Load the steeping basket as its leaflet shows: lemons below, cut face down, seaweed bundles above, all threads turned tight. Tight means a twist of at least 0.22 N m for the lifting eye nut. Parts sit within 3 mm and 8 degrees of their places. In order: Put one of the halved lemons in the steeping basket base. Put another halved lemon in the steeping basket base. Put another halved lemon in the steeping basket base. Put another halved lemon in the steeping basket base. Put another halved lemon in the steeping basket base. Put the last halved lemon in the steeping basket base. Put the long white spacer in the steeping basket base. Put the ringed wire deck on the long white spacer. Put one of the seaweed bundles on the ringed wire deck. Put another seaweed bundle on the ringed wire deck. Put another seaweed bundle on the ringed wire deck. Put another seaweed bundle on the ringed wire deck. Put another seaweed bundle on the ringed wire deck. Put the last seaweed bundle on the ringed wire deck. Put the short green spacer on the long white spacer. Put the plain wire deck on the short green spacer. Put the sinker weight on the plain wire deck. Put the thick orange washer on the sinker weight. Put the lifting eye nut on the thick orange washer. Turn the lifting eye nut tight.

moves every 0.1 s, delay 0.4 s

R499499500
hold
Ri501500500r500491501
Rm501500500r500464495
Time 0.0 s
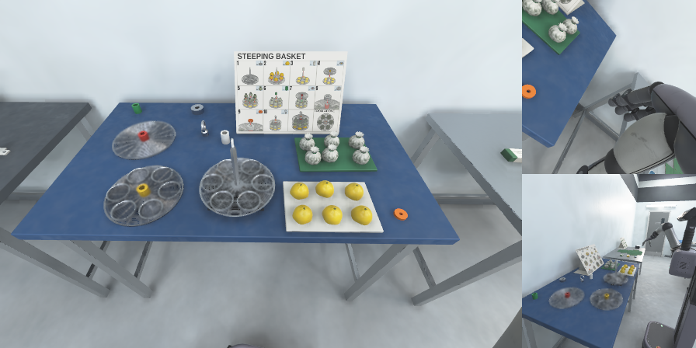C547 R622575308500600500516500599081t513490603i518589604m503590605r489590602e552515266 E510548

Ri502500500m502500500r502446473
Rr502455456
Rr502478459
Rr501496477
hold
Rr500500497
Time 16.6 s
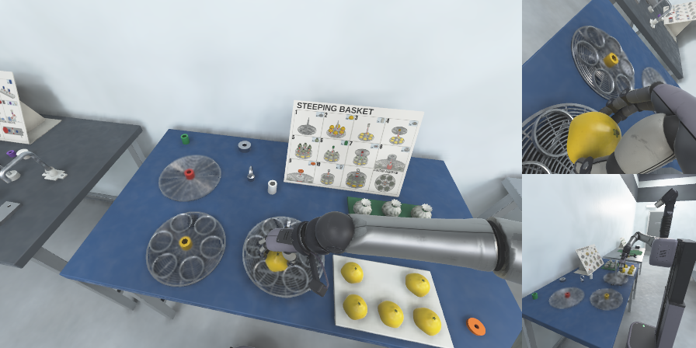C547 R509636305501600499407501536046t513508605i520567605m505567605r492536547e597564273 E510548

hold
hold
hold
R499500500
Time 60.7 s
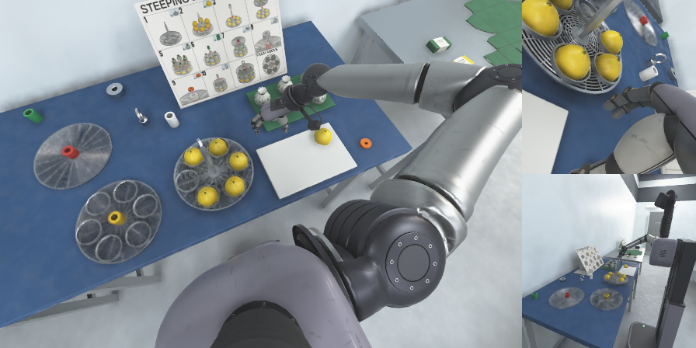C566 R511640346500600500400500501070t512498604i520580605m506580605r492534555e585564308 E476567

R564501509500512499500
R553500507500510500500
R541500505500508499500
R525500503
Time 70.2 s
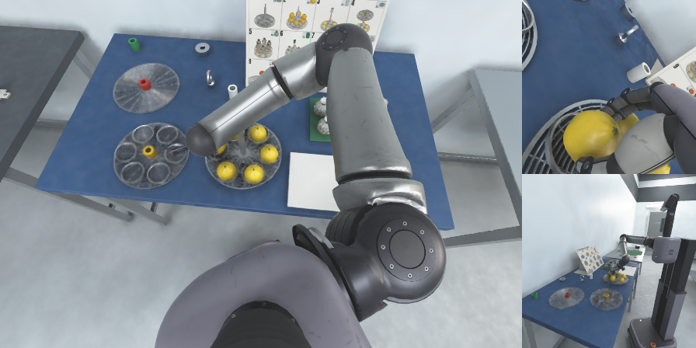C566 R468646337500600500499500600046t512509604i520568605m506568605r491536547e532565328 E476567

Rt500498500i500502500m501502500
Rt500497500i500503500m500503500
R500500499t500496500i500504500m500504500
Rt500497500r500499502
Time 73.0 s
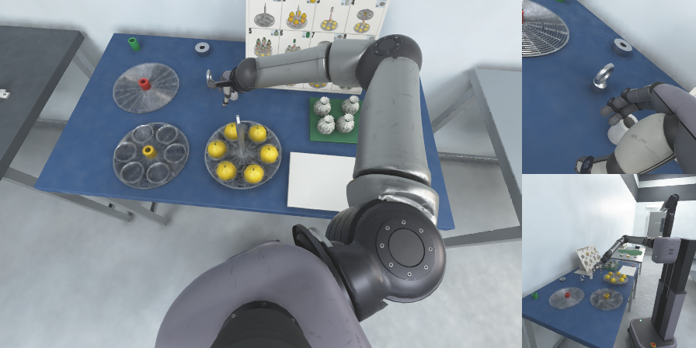C566 R473641379460591489480503598047t513510604i520569605m506569605r492534556e552567326 E476567

R516500521
R509500511500498504500
hold
hold
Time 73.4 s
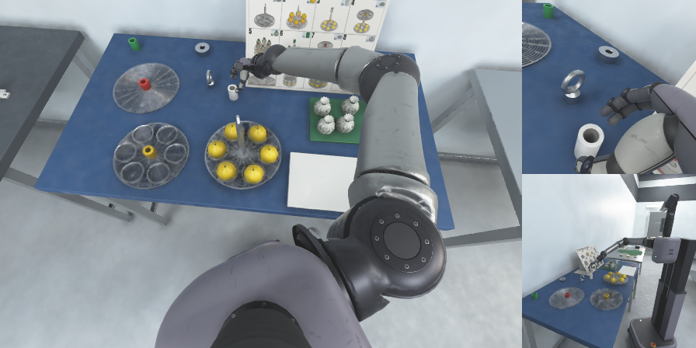C566 R481641393448584486475501597047t513510604i520569605m506569605r492534556e556574325 E476567

hold
hold
R495505497
R491511496
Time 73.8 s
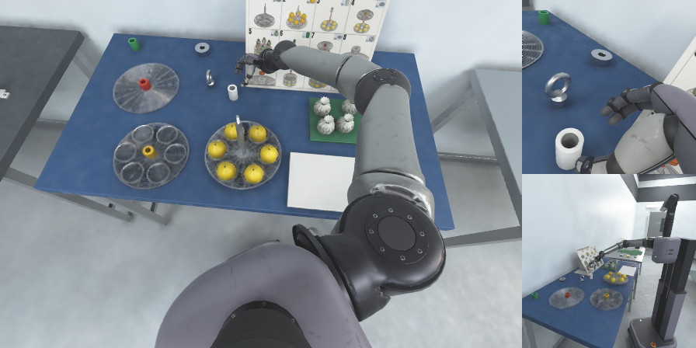C566 R484641397445582484473500596047t513510604i520569605m506569605r492534556e556581324 E476567

R486519495
R483523495
R482523495
R484521494t500505500i500496500m500496500
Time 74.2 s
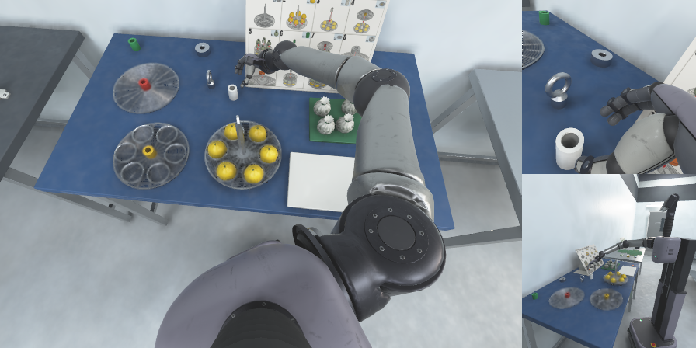C566 R483642397445582484473500596047t513510604i520569605m506569605r492534556e555582324 E476567

R489515496i500495500m500495500
R493509496t500505500i500495500m500495500
R497504498t500504500i500495500m500495500
Rt500504500i500495500m500495500
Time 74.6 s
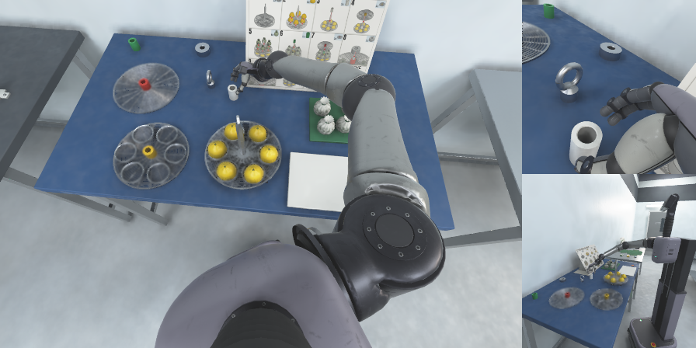C566 R479649396445582484473500596047t513510604i520569605m506569605r492534556e551585325 E476567

Rt500504500i500495500m500495500
R499499499t500504500i500495500m500495500
Rt500504500i500495500m500495500
Rt500499500i500495500m500499500
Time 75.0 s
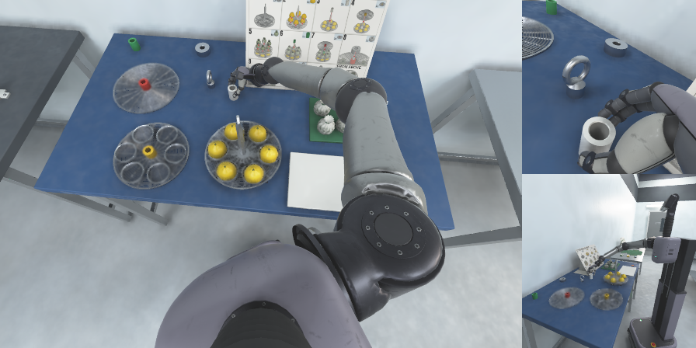C566 R477652395445582484473500596035t513515605i520563605m506563605r492534556e549587325 E476567

Rt500504499i500499499m500498499
Rt501511497i499497499m500496498r500500498
Rt501519495i499495498m499493497
Ri499493498m499492497r500500497
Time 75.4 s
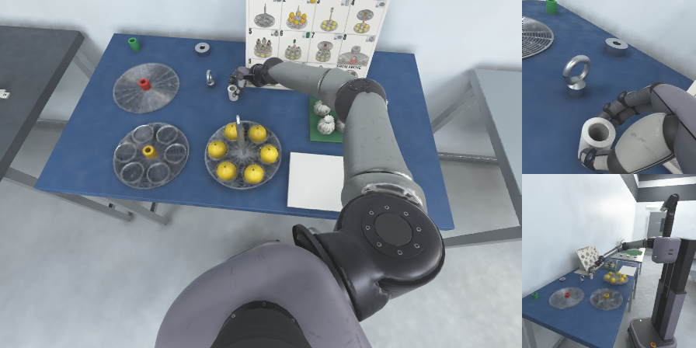C566 R477652395445582484473500596028t513517605i520558606m506558606r492534556e548587325 E476567

R499497499i499492498
R499490499m500491497r500500498
R500480498r500500498
R500467496r500500498
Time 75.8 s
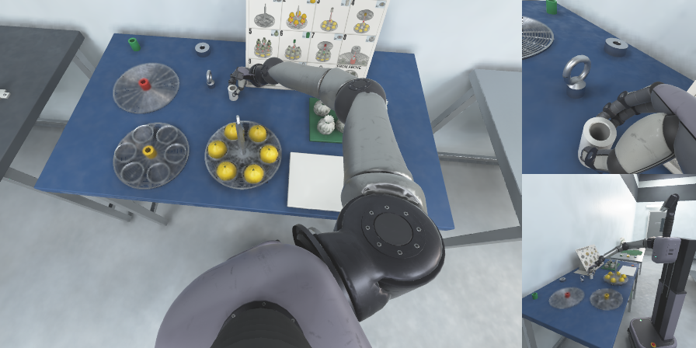C566 R477652395445582484473500596026t513520604i520558605m505558605r492534554e548587325 E476567

R501458492500498500500
R502454480500495500500r500500498e527467497
R503455466500490500500e534469493
R504458453500486500500e540474488
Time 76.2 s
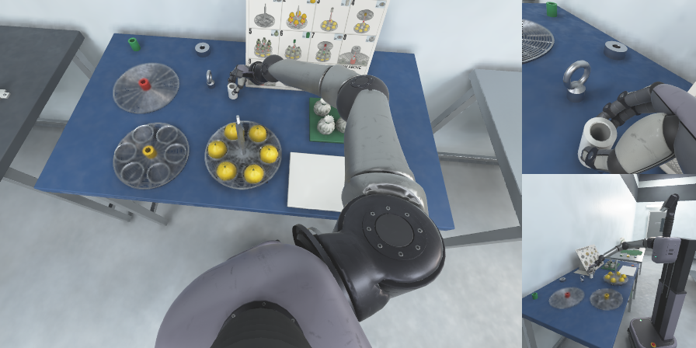C566 R476648395445582484473500596025t513520604i520557605m505558605r492534551e550583325 E476567

R505460445500483500500r500501498e542478485
R505458442500481500500e540484483
R505457442500479500500
R505454444500477500500
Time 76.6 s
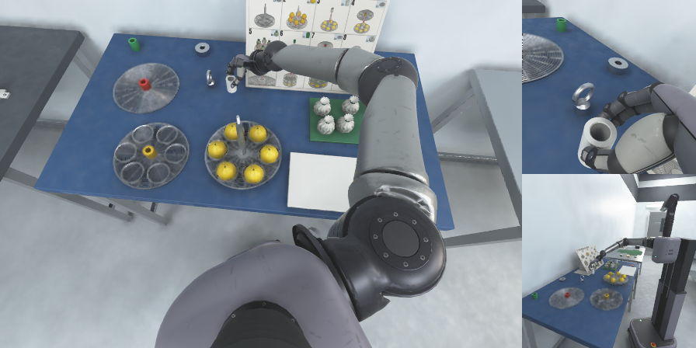C566 R477635387446582480466500594025t513520604i520557605m505558605r492534550e559574324 E476567

R506452445500476500500r500501499
R507451447500475500500
R508450447500475500500
R510451447499475500500
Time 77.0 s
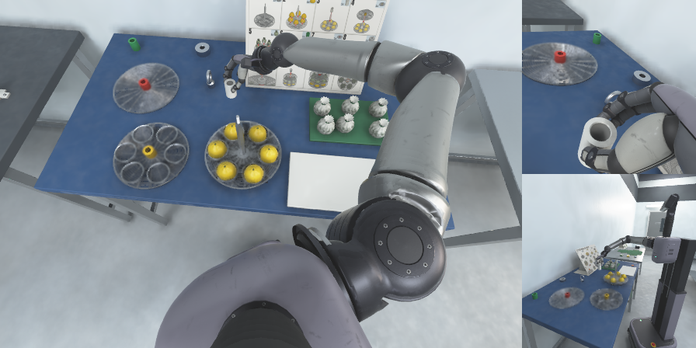C566 R479624372450582472450500587025t513520604i520557605m505558605r492535548e568569321 E476567

R511453446499476500500
R512457447499478500500
R512464449500480500500
R510479460500485500500
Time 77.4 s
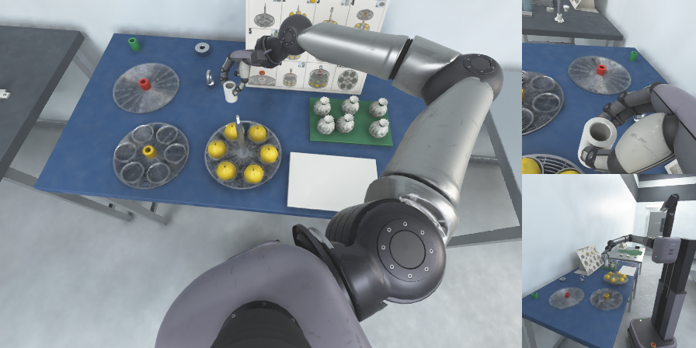C566 R482609356459582461430499572025t513520604i520557605m505558605r492536547e576566315 E476567

R506494472500490500500
R503502485
hold
R500502497
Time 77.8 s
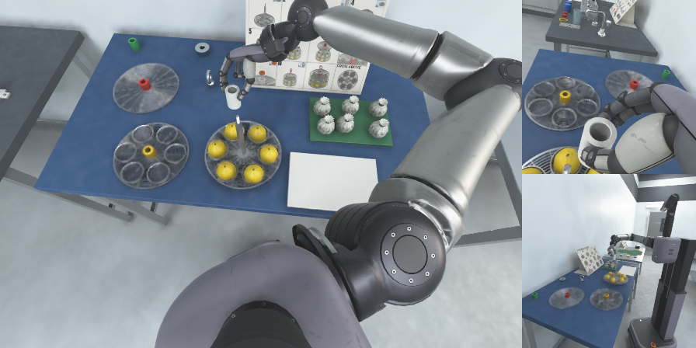C566 R486597341468582452416499555025t513520604i520557605m505558605r492536547e582564311 E476567

hold
hold
hold
hold
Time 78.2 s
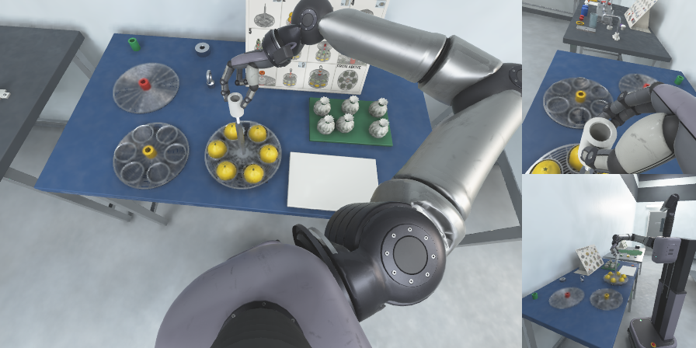C566 R488597336471582450413499549025t513520604i520557605m505558605r492536547e584564309 E476567

hold
hold
R498500499
hold
hold
R499500500
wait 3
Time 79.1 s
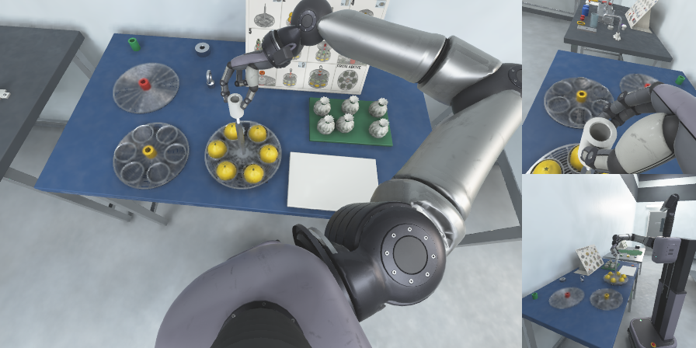C566 R487597335471582450413500549025t513520604i520557605m505558605r492536547e584564309 E476567

R499504499502500499500
R498509498503500498500
R498514498
R498516499
R499520499
R499523499e500509501
R499524499
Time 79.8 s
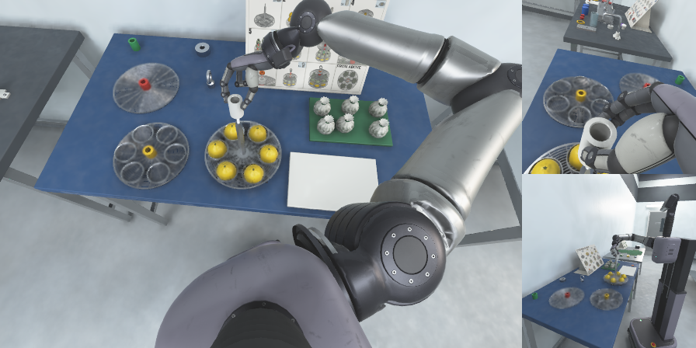C566 R487598335472583451413500549025t513520604i520557605m505558605r492536547e584564309 E476567

R499524499
R500526499
R500530499
R500537499
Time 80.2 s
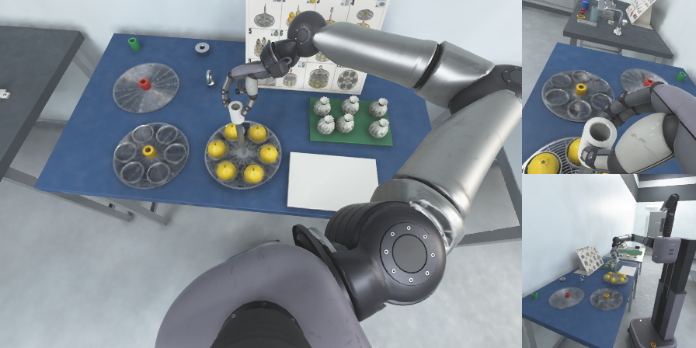C566 R487604335473584452413500549025t513520604i520557605m505558605r492536547e584566309 E476567

R499543499
R499548499
R499550499
R499551499
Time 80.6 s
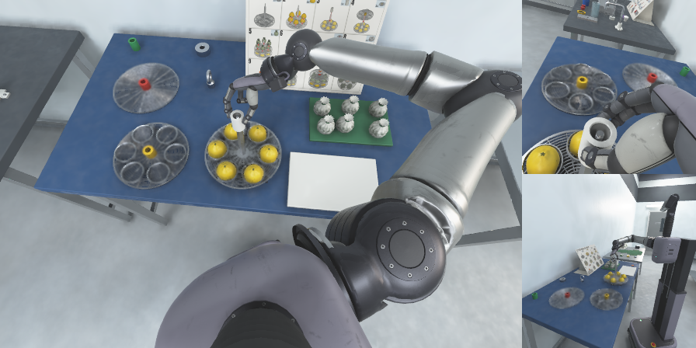C566 R487613335473584452413500549025t513520604i520557605m505558605r492536547e584569310 E476567

R499550499501500500500t500516496m500492498r499501500
R499545499
R500537499
R500529499
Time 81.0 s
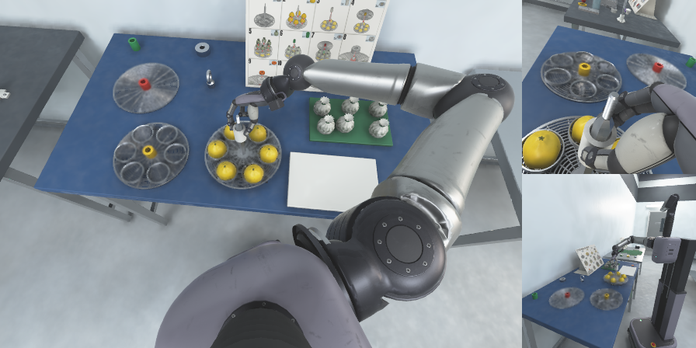C566 R487628335473583452413500549025t513520604i520557605m505558605r492536547e582572311 E476567

R500522499e495513502
hold
R499507499
R499502499
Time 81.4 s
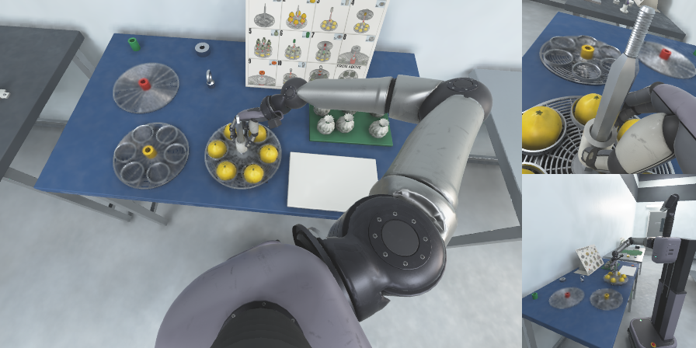C566 R487641335473584453413499549025t512520604i520557605m505558605r491536547e579576313 E476567

hold
hold
Rt501512498i500494499m500494498
Rt500504499i500498499m500498499
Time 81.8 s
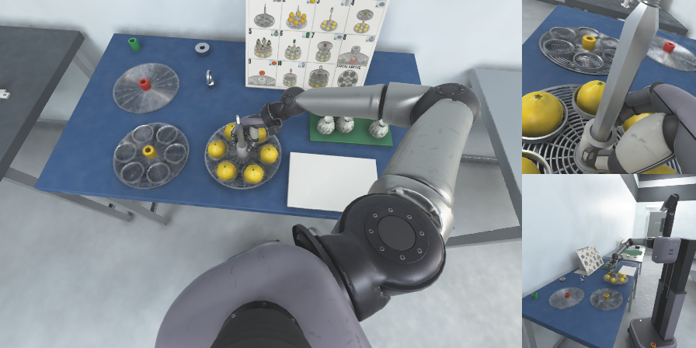C566 R487646335473584453413499549025t512520604i520557605m506558605r491536547e578578313 E476567

Rt500499500i500501500m500501500
Rt500498500i499502500m500502500
Rt500497500i500504500m500503500
Rt500496500i500504500m500504500
Rt500494500i500507500m500507500r500499503
Rt501496500r501498505
Rr501498505
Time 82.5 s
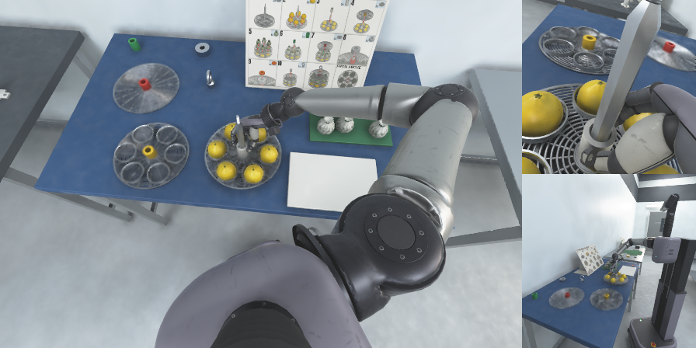C566 R487646335473584453413499549029t512518604i520559605m506559605r491536547e578579313 E476567

Rr500499505
Rr500499504
hold
hold
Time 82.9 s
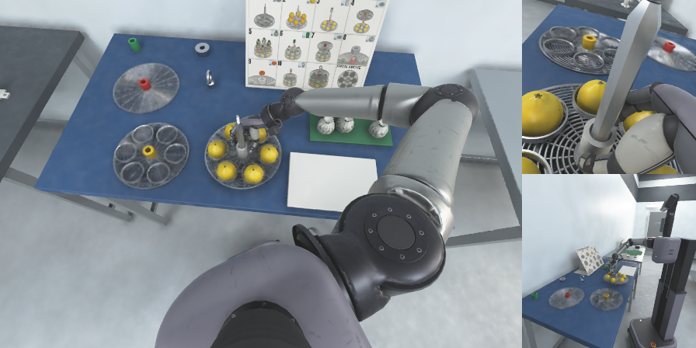C566 R487646335473584453413499549040t512513604i520565605m506566605r491535549e578579313 E476567

R502491504
R505481510
R506468517
R502461523501501499500t500497500i500503500m500503500
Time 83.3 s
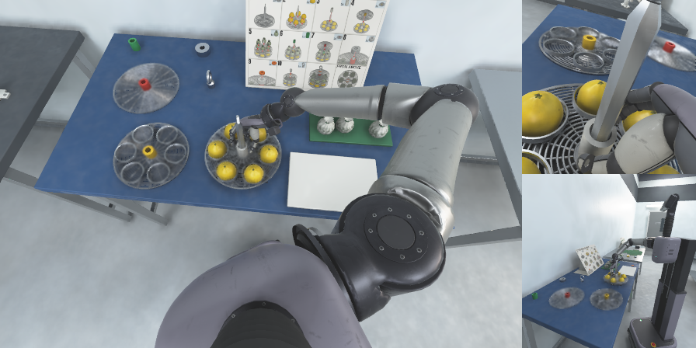C566 R487646335473584453413499549042t513512604i520566605m506567605r492534555e578579313 E476567

R485459526504502497500
R466461527507503495500
R446467524510505493500
R434474519512506492500e451477529
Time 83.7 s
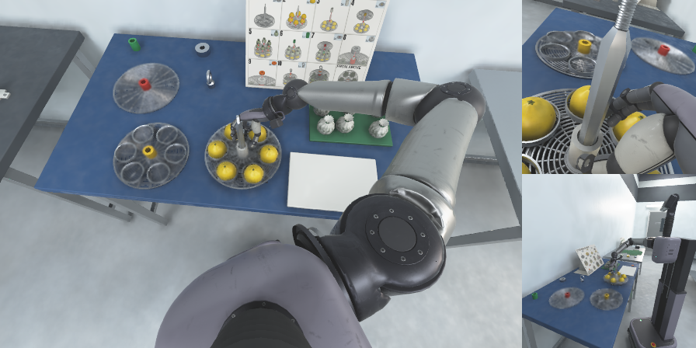C566 R489641339473584453413499549042t513512604i520566605m506567605r492534555e579577313 E476567

R426481512513507492500
R423488504514507491500
R421493496514508491500
R421496490514508490500e417469514
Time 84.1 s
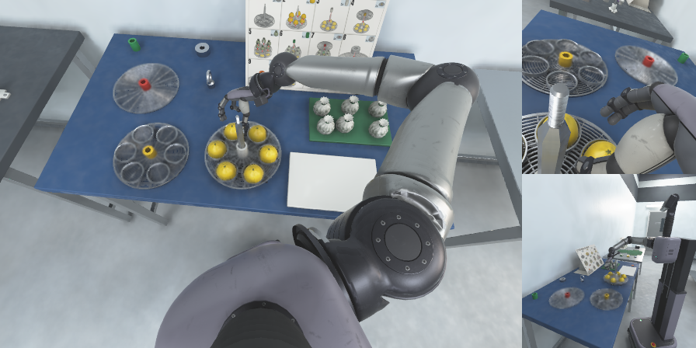C566 R479630347476588459415500552048t513509604i520569605m506570605r492534555e574572317 E476567

R421499484514508490500e415474506
R423504479514508490500e413483499
R426513476514507491500e412495493
R430524475513507491500e414507487
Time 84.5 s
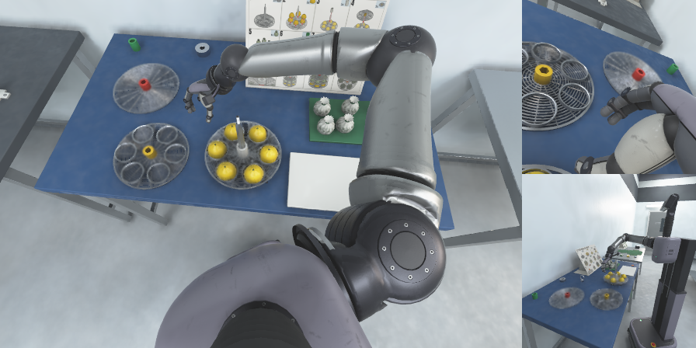C566 R456626349482595473419501558048t513509604i520569605m506570605r492534555e554563325 E476567

R436535475511506492500
R444540477509505493500
R455538480507504494500
R466531484505503495500
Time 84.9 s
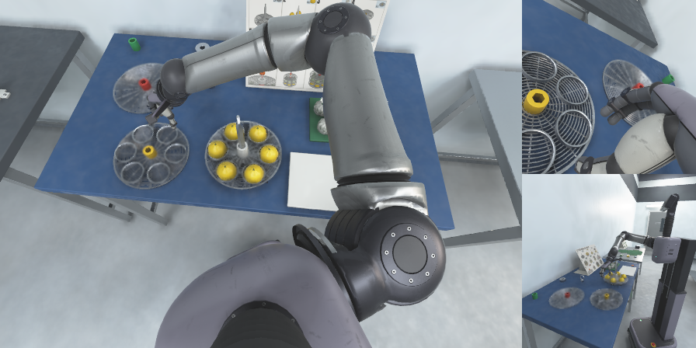C566 R431629343492599489424501565048t513509604i520569605m506570605r492534555e522557325 E476567

R479520490
R489511494502501499500
hold
hold
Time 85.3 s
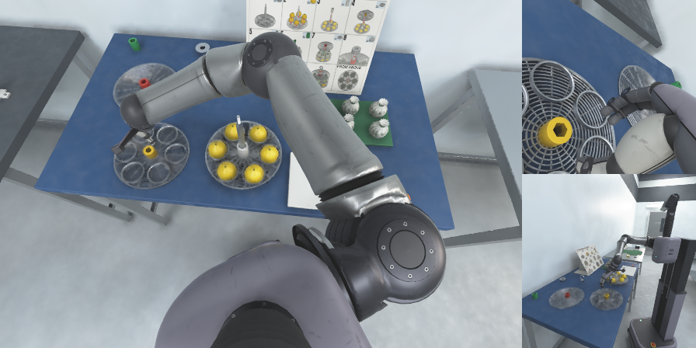C566 R417640337499600497427501569048t513509604i520569605m506570605r492534555e506563320 E476567

hold
hold
hold
hold
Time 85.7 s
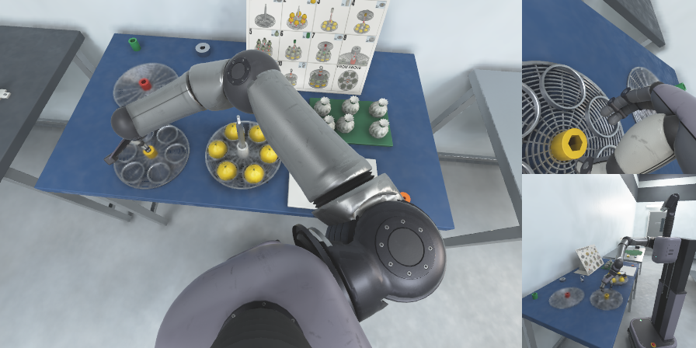C566 R413644336500600499428501570048t513509604i520569605m506570605r492534555e499567317 E476567

R501499499
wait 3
R501506500
R501514500
R500523499
R500527499501501500500
R500527499
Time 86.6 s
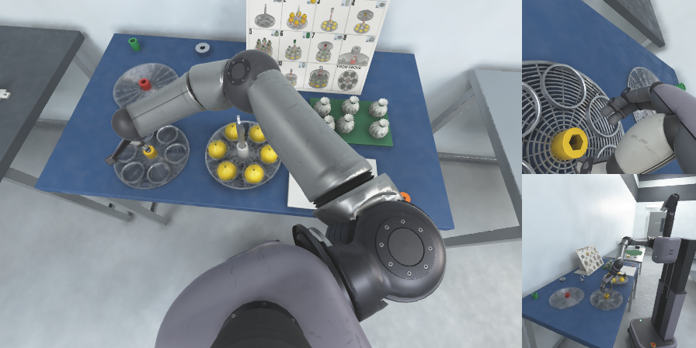C566 R414644336500600499428501569048t513509604i520569605m506570605r492534555e499567317 E476567

R500525499t500505500i500496500m500496500e497519496
R500518499t500506500i500495500m500495500
R500511499i500495500m500495500
Rt500504500i500495500m500495500
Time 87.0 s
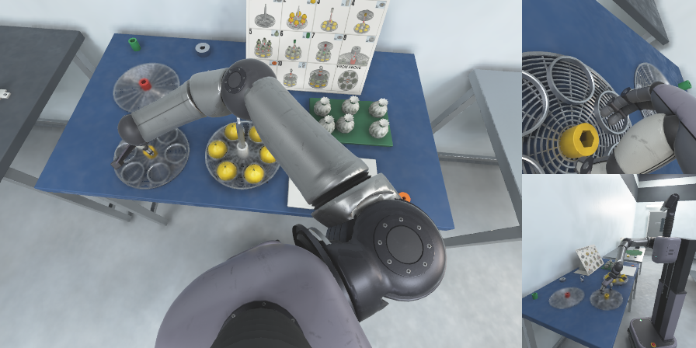C566 R414652336500600500428500570048t513509604i520569605m506570605r492534555e497571316 E476567

Rt500504500i500496500m500495500
Ri500496500m500495500
Rt500503500i500501500m500495500
Rt500503500m500495500
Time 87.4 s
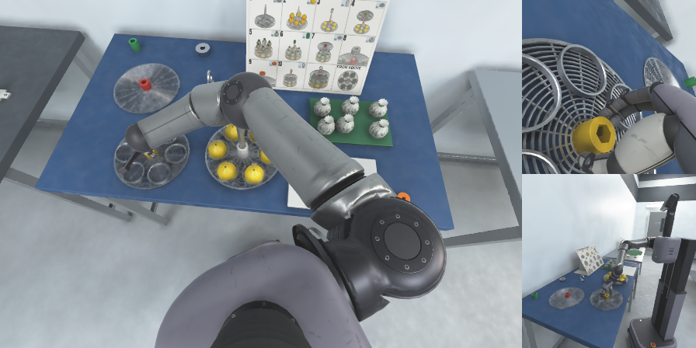C566 R414656336500600500429500570038t513514604i520564605m506565605r492534555e496575315 E476567

Rt500504500m500495500
Rt500505499i500497500m499497499
Rt501517495i499490498m499491496r500500498
Rt503528490i499485497m499485494
Rt503528490m500485494r500500497
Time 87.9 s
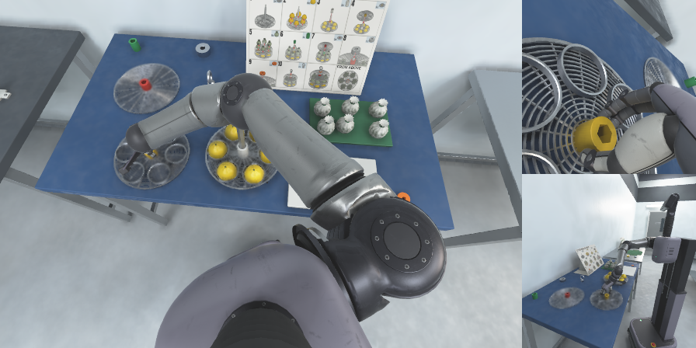C566 R414657336500600500429500570031t513518604i520563605m506559606r492534555e496576315 E476567

Rt501522493i499489498m500487495
Rr500500498
Rr500500498
Rr500500498
R500498499
